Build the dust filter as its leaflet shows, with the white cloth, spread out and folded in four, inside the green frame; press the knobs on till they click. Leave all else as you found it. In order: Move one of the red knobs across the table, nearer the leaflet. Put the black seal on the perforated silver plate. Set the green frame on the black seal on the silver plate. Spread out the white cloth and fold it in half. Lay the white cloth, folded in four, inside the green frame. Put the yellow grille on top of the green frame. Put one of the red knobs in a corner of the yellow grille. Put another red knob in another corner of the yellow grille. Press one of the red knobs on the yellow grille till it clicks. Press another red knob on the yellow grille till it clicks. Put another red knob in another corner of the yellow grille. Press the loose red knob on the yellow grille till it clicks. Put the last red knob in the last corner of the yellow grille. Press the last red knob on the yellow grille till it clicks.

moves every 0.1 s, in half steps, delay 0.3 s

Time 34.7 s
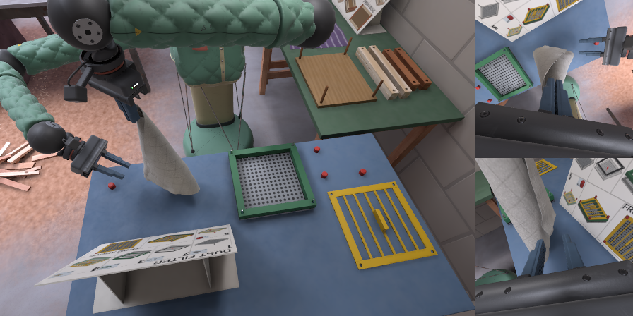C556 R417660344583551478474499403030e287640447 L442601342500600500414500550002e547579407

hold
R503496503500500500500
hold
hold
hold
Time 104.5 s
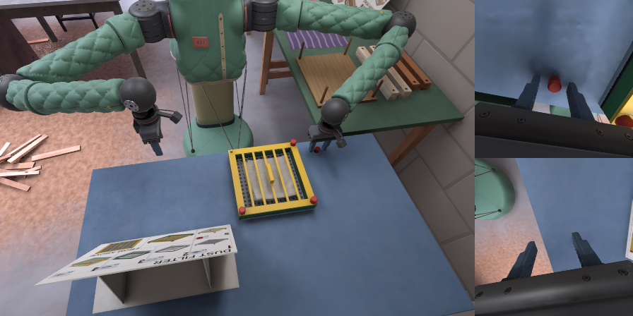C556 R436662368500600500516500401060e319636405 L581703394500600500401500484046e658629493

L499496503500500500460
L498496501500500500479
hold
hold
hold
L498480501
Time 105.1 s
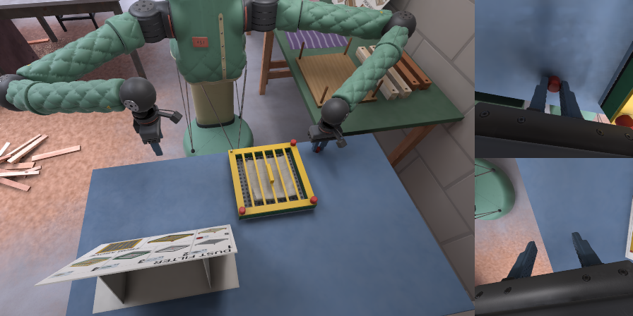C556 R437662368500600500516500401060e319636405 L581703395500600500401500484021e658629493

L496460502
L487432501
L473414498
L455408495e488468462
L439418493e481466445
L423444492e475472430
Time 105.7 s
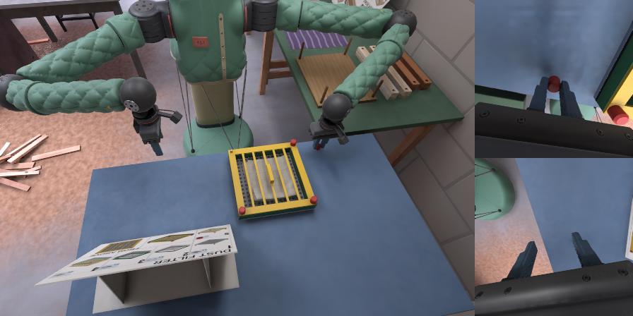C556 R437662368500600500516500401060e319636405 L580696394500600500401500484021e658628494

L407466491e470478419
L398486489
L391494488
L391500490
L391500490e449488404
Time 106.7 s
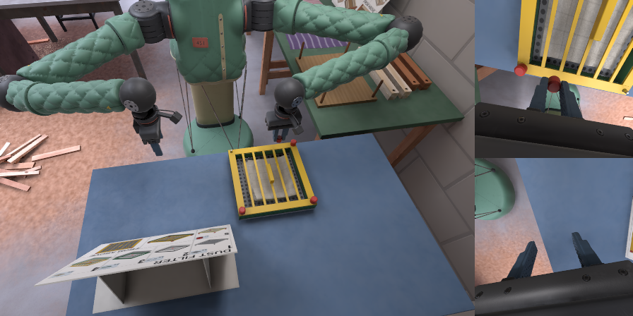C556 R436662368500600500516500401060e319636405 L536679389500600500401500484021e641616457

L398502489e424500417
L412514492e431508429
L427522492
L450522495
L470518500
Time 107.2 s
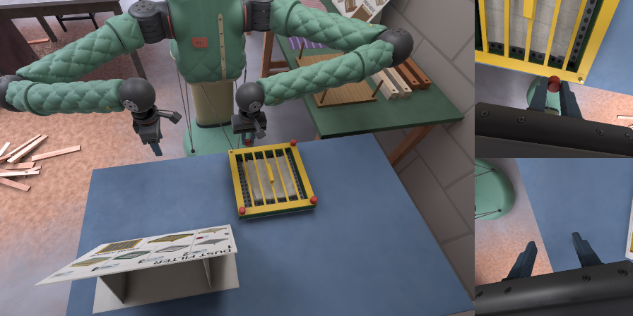C556 R436662368500600500516500401060e319636405 L507680385501600500401501484021e623614434

L487510501
hold
hold
hold
hold
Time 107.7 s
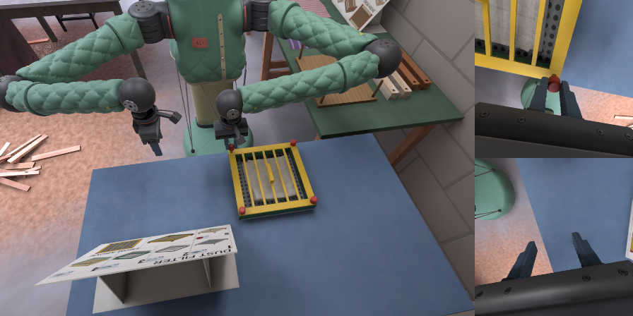C556 R436662368500600500516500401060e320636405 L494685384500600500401500484021e613616425

hold
L503496503
hold
hold
L503498501
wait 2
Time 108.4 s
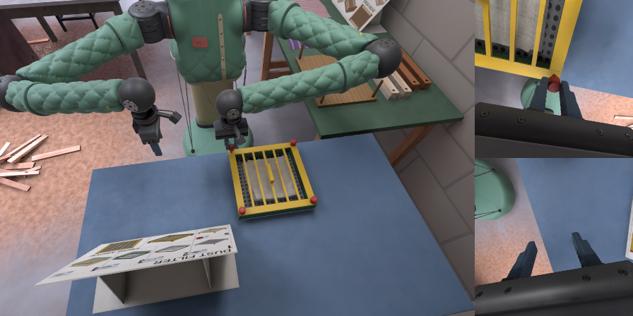C556 R436662368500600500516500401060e319636405 L495685384500600500401500484021e613616425

L502504504
L500510504
L500516504
L502518504
L502516504
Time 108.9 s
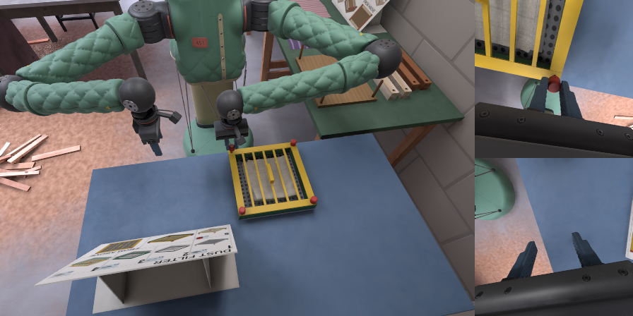C556 R436662368500600500516500401060e319636405 L495686384500600500401500484021e613617425

L501512502500500500510
hold
hold
hold
hold
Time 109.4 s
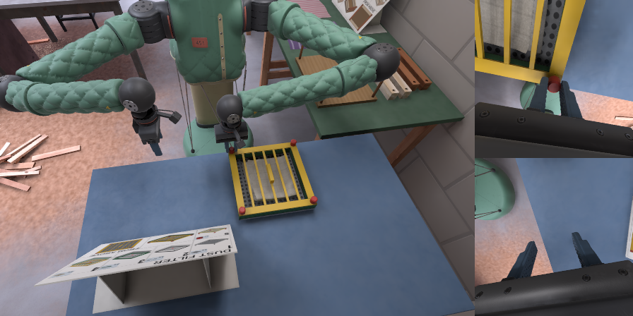C556 R436662368500600500516500401060e319636405 L495691384500600500401500484026e613619424

L501490502
L501480502
L501476502
L502478504
L503486503
hold
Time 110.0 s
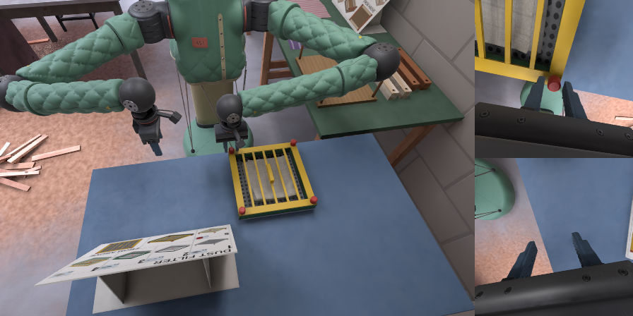C556 R436662368500600500516500401060e319636405 L495689384500600500401500484031e613619424

hold
L501498502500500500469
hold
hold
hold
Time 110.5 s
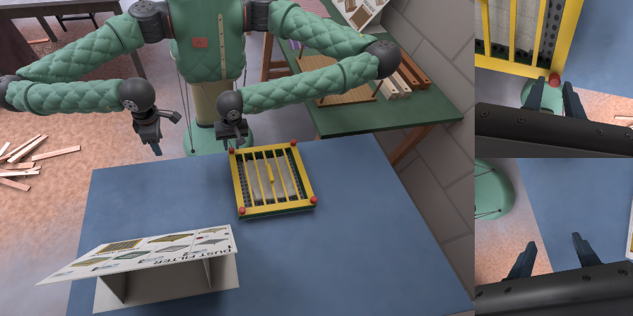C556 R436662368500600500516500401060e319636405 L495686384500600500401500484031e613617425

hold
L501502502
L501510502e496508495
L501520502e496510495
L502524504
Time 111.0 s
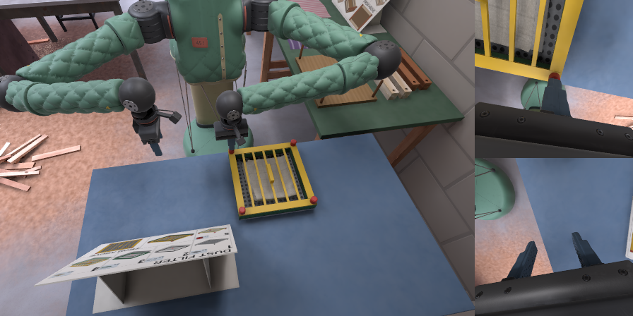C556 R436662368500600500516500401060e319636405 L495686384500600500401500484000e613617425

L502530504
L502534504
L502536504
hold
hold
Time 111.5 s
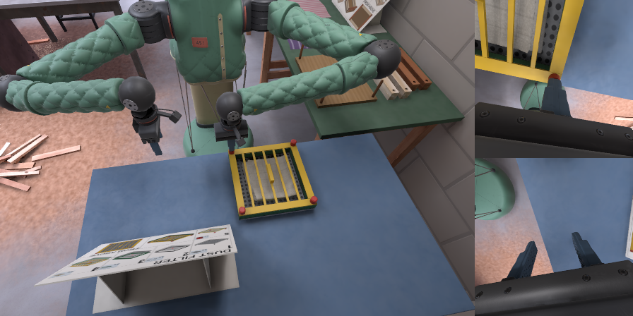C556 R436662369500600500516500401060e320636405 L495688384500600499401500484000e613618425

hold
L502520504
L503502503503500501540
L515474505501500502540
L531446506498500501540
L557442513497500499540e541474539
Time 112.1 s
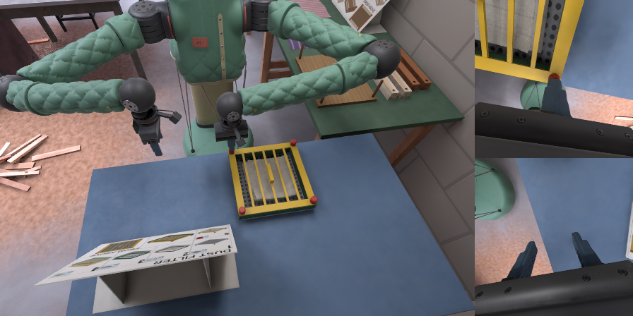C556 R436663368500600500516500401060e320637405 L495688384500600500401500484000e613618424

L582458515500500500537e556488555
L599472514e568500569
L606480514e569506575
L608480513e566506579
L606480514e559508577
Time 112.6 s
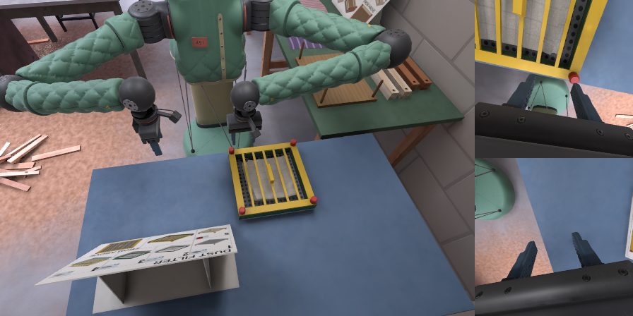C556 R436662369500600500516500401060e320636405 L508678386500600500401500484060e622614433

L601480514e557510578
L604480515e553512580
L604480515e545512576
L606480514e545510581
L606480514e536510576
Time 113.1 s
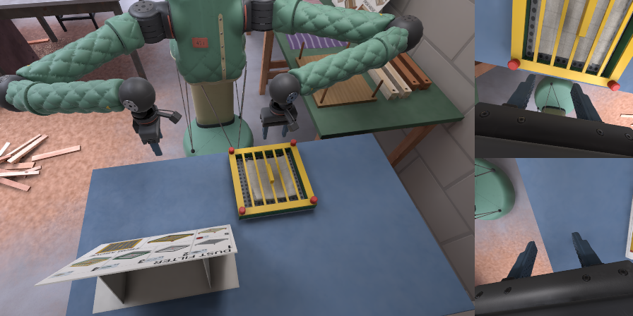C556 R436662368500600500516500401060e319636405 L536673389499600500401499484060e640614456

L603480513e533512573
L605480512e531514574
L601480514e524512566
L601480514499500498500e521510565
L603480513
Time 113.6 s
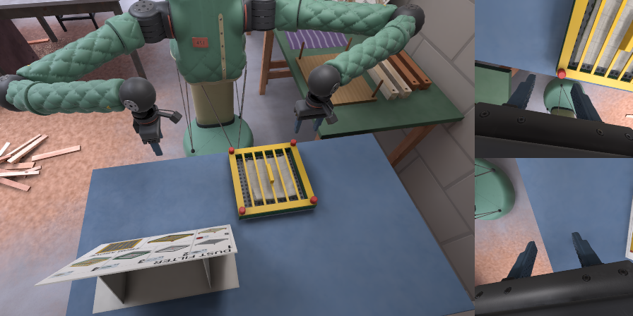C556 R436662369500600500516500401060e319636405 L564669392499600500401499484060e653617479

L601480514
L595482514
L572484511
L548488506
L523492503
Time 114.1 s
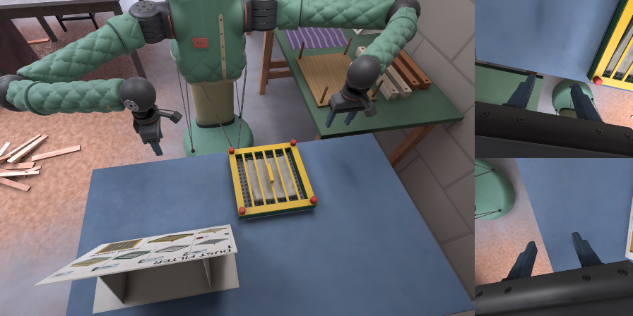C556 R437662369500600500516500401060e319637405 L591664395499600500401499484060e659620500

L505496502
hold
hold
hold
L496496502
L494496502
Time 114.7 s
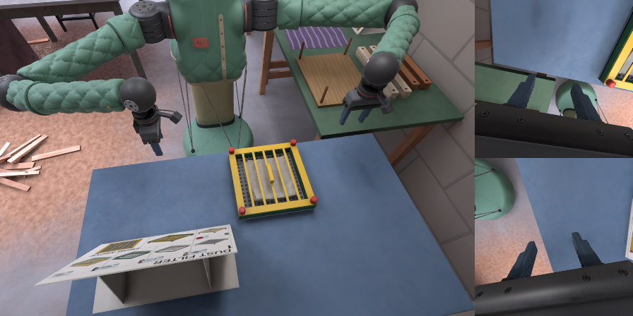C556 R437662368500600500516500401060e319637405 L600663396500600500401500484060e661622507

L492496501
hold
hold
hold
hold
hold
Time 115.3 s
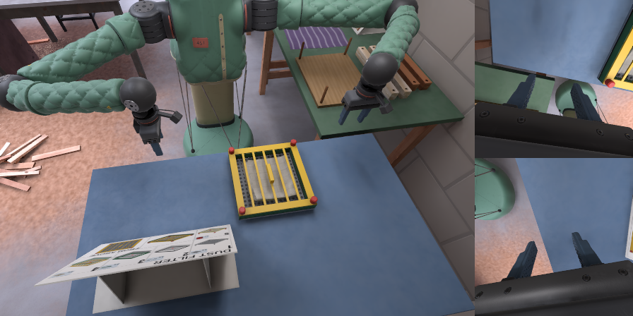C556 R437662368500600500516500401060e320637405 L600662396500600500401500484060e660622506

hold
hold
hold
hold
hold
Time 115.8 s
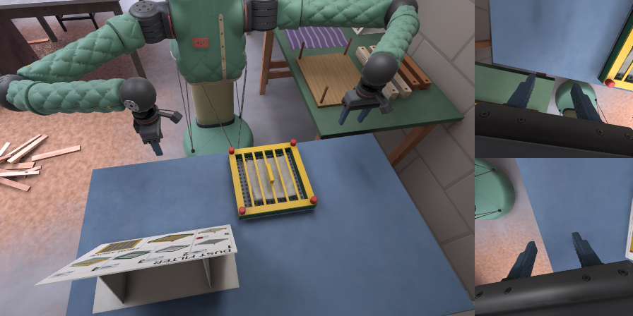C556 R437662368500600500516500401060e320637405 L600662396500600500401500484060e660622506

hold
hold
hold
hold
hold
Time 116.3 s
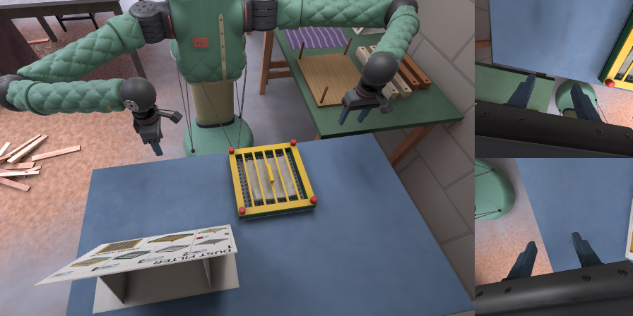C556 R437662368500600500516500401060e319637405 L600662396500600500401500484060e660622506

done
